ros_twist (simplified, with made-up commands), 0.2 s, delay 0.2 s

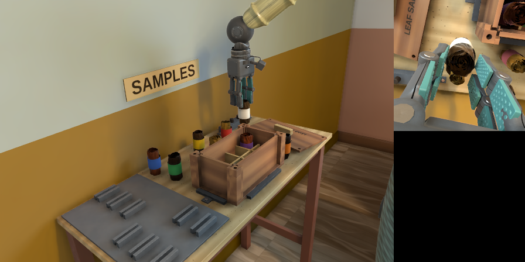R 721 -293 177, 0 -3 -100, 13 99 -3, 39. Camera 125 539 507, 65 -65 -40, -73 -68 -6

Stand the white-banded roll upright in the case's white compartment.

twist: {linear: {x: -0.164, y: 0.112, z: 0.054}, angular: {x: -0.06, y: 0.04, z: 0.18}}
gripper: {position: 0.036}
